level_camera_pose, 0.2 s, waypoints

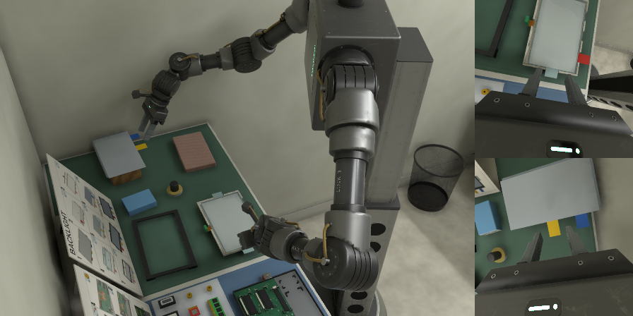R -341 1127 1452, -45 87 -21, -43 0 90, 47. L 34 1151 975, -23 80 55, 92 0 39, 46. Base. Camera 1244, 0 65 76, 100 1 0
R415782613455587479457500590047 L508788494477580555592500539046 B500500500

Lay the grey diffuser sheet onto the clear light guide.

R414786612455587479457500590047 L508788494477580556592500539046
